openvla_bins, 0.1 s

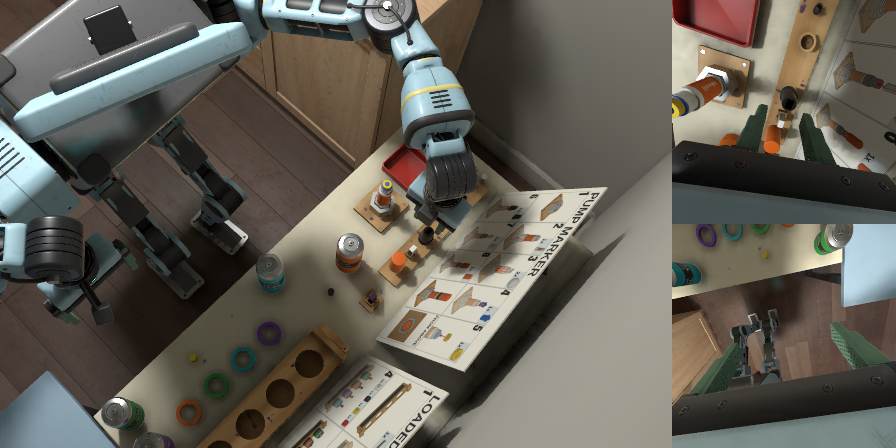R -371 104 1065, -3 35 94, -67 69 -28, 110. L 183 -7 1316, -4 35 94, 76 61 -20, 41. Base. Camera 1328, 3 -35 -94

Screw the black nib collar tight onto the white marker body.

128 128 128 128 128 128 255 129 131 133 128 127 127 95 128 128 128
